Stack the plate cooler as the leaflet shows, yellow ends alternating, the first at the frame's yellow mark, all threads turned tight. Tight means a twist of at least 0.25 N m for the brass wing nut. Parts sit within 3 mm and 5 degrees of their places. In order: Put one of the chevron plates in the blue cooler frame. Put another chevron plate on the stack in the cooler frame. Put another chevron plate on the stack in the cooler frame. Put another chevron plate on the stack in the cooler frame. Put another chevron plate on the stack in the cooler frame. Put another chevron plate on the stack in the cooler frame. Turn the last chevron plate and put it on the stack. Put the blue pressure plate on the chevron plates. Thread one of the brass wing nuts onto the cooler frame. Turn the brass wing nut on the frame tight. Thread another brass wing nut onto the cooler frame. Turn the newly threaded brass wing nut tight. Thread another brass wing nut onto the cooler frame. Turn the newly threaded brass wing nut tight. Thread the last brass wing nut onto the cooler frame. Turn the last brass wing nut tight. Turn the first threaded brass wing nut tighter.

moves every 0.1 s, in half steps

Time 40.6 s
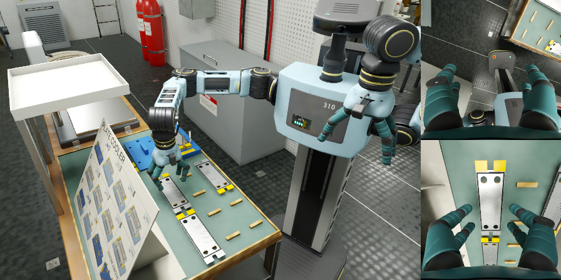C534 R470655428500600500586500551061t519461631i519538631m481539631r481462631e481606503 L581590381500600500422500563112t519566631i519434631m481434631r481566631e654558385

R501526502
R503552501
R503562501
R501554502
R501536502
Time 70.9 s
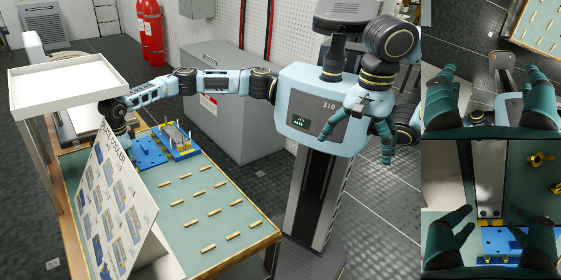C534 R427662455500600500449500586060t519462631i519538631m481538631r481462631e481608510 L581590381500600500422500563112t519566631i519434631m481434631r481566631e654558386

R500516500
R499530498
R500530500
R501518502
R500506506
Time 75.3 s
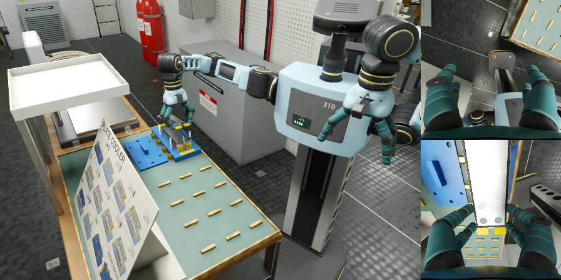C534 R473640489508599486586500551051t519466631i519533631m481534631r481467631e506611558 L581590381500600500422500563112t519566631i519434631m481434631r481566631e654558386

R504510499502504499500
R504520499504508499500
R504532499
R503538501
R503544501
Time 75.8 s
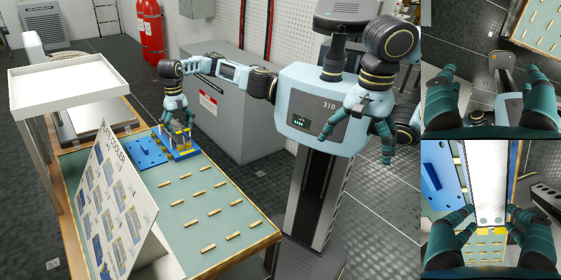C534 R473646488508599488588499548051t519466631i519533631m481534631r481467631e507611559 L581590381500600500422500563112t519566631i519434631m481434631r481566631e654558386

R503544501503500501500
R504540499508500506500
R503536497516500510500
R505532496519500513500
R505530496519500513500
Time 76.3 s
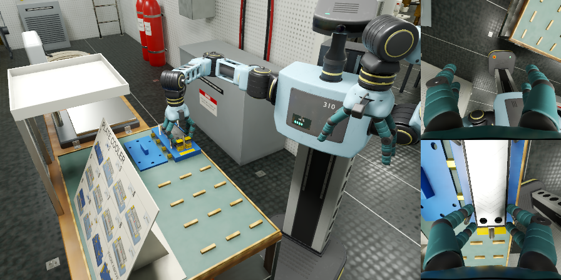C534 R474655488503600496588499548051t519466631i519533631m481534631r481467631e506610558 L581590381500600500422500563112t519566631i519434631m481434631r481566631e654558386

R506520498514500510500
R504510499508500506500
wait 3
Rt500507499i500488498m500487498r500512498
R503500501t500502500i500496500m500496500r500504500
Rt500499500i500501500m500501500r500499500
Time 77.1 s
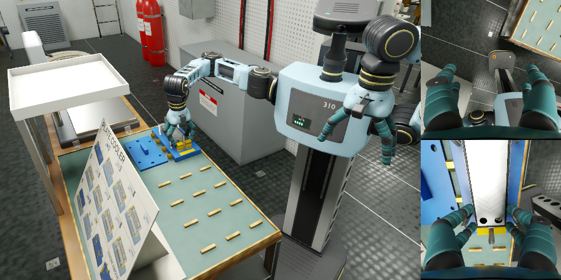C534 R474657488500600501588499548052t519465631i519533631m481535631r481466631e505609557 L581590381500600500422500563112t519566631i519434631m481434631r481566631e654558386

Rt500497500i500503500m500503500r500497500
Rt500496500i500504500m500504500r500496500
hold
Rt500499500i500503500m500502500
Rr500498500
R502494499
R502470499
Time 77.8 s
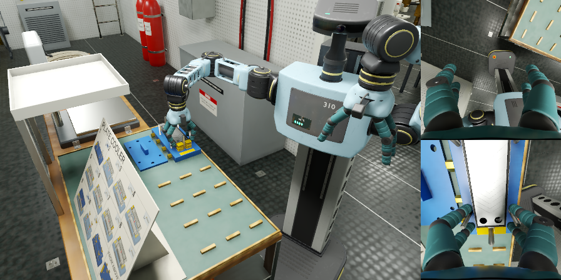C534 R474657488500600501588499548060t519461631i519538631m481538631r481462631e505609557 L581590381500600500422500563112t519566631i519434631m481434631r481566631e654558386

R496444501
R469426502500496500500
R435428502498494501500
R398460504498494501500
R375500503
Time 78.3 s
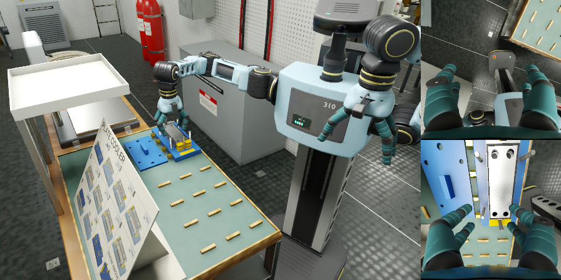C534 R464645488500600500587500550060t519461631i519538631m481539631r481462631e501608553 L581590381500600500422500563112t519566631i519434631m481434631r481566631e654558386

R376536494
R389554483
R415554479
R439544482
R462530485
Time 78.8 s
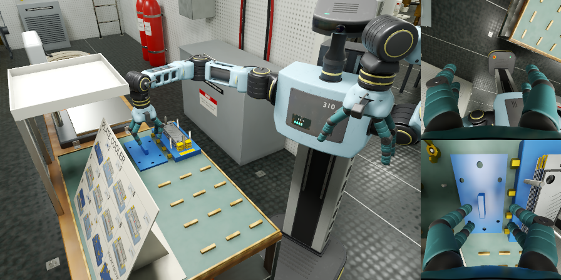C534 R443653486501600500586499551060t519461631i519538631m481539631r481462631e492608542 L581590381500600500422500563112t519566631i519434631m481434631r481566631e654558386

R476520491
R487512494
R495504497
hold
hold
hold
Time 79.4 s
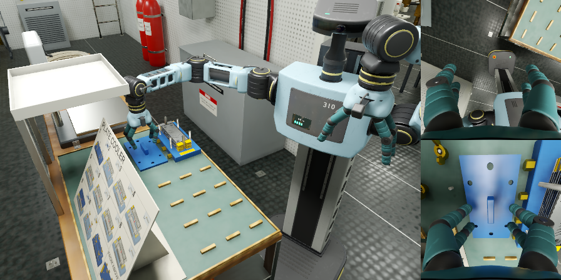C534 R438657484500600500586500551060t519461631i519538631m481539631r481462631e490608540 L581590381500600500422500563112t519566631i519434631m481434631r481566631e654558386

R502516499t500512500i500488500m500488500r500512500
R502532499
R503538501t500512500i500488500m500488500r500512500
R503532501t500503499i500496499m500496499r500504499
R503522501t500510497i500486496m500485496r500514496
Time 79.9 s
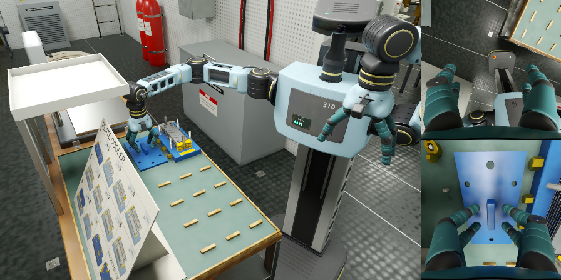C534 R438662484500600500586500551037t519474631i519527631m481527631r481473631e491609540 L581590381500600500422500563112t519566631i519434631m481434631r481566631e654558386

R503516501t500503499i500496499m500496499r500504499
R502508499t500510498i500485496m500485496r500515496
Rt500499502i500502502m500502502r500498502
Rt500504500i500493499m500493499r500507499
Rt500496501i500506502m500506502r500494502
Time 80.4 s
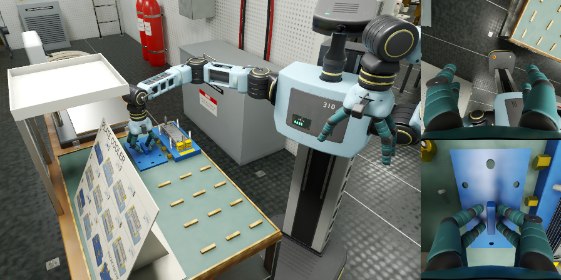C534 R438665484500600500586500551021t519480630i519517630m481517630r481482630e491609540 L581590381500600500422500563112t519566631i519434631m481434631r481566631e654558386

Rt500497501
Rt500497501
Rt500504501i500497501m500497501r500502501
Ri500496501m500496501
Rt500505500
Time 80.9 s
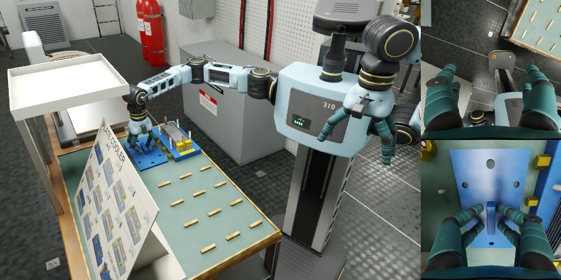C534 R438665484500600500586500551020t519482631i519518631m481519631r481481631e491609540 L581590381500600500422500563112t519566631i519434631m481434631r481566631e654558386

Rt500506500i500495500m500495500r500504500
Rt500506500i500495500m500494500r500505500
Rt500506500i500494500m500494500
Rt500501500i500497500m500499500r500505500
Ri500500499r500505500
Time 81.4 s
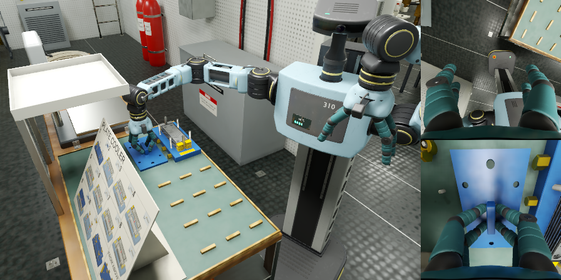C534 R438665484500600500586500551012t519486632i519514632m481515632r481487631e491609540 L581590381500600500422500563112t519566631i519434631m481434631r481566631e654558386

Rt500503499i500497499m500496499r500501500
Rt500512495i500484493m500483493r500512494
Rt500519491i500472486m500472486r500524487
Rt500523487i500466479m500466479r500531481
R505482503i500467480r500530482
R508452504
R513412508t500522488
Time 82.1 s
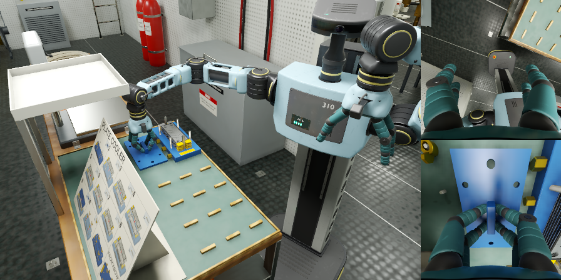C534 R438662485500600501586500551007t519489631i519512631m481512631r481488631e491609541 L580590381500600500422500563112t519566631i519434631m481434631r481566631e654558386

R526368515
R546342525
R570346534498500501500
R591388546e532502546
R607444558e555516566 Le494502500
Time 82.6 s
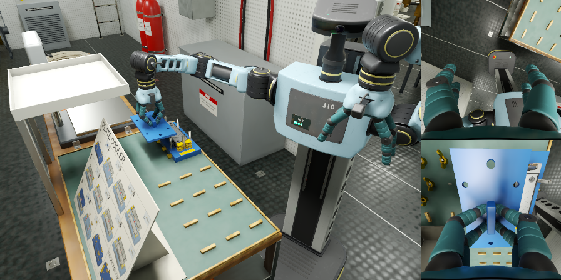C534 R450636491499600499586501551007t519489631i519512631m481512631r481488631e495607546 L581590381500600500422500563112t519566631i519434631m481434631r481566631e654558386

R605488558e565522569
R589512549e562520560
R566516535e548510543
R545512521e532502527
R529504512e521496518
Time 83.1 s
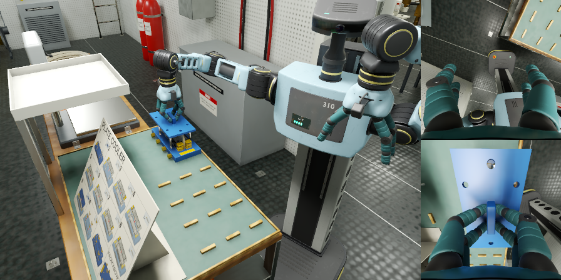C534 R465640500499600500586501551007t519489631i519512631m481512631r481488631e507610559 L581590381500600500422500563112t519566631i519434631m481434631r481566631e654558386

Re511498509
R509492503
hold
hold
hold
R504496501502498499500
